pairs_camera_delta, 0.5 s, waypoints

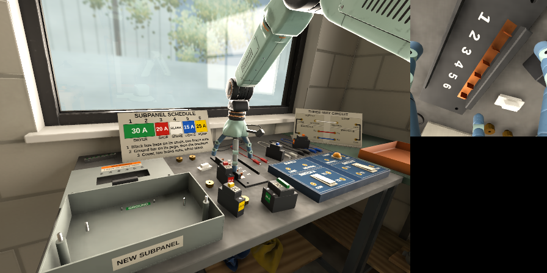R 103 81 700, -5 96 29, -90 9 -43, 142, tips 0 -82 147, 71 41 147, -71 41 147. Base. Camera 330, 5 -95 -30

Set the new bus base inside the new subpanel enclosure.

position x=-1 y=+30 z=+8 rotation rx=+0.1 ry=+0.3 rz=+0.1 thumb thumb_x=+0 thumb_y=+0 thumb_z=+0 index index_x=+0 index_y=+0 index_z=+0 middle middle_x=+0 middle_y=+0 middle_z=+0 | base forward=+0 left=+0 turn_left=+0.0
